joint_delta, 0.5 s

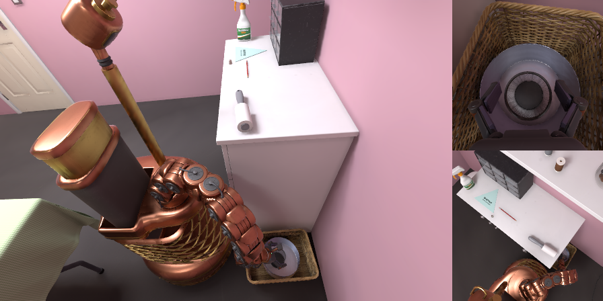R joints 21 32 13 24 -56 -18 166, 537 -145 107, 65 21 -73, 30 -95 0, 96. Torso joints 206. Camera 409 -482 1323, -12 67 -73, 99 3 -13

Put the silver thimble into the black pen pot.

R548424537554506538374455
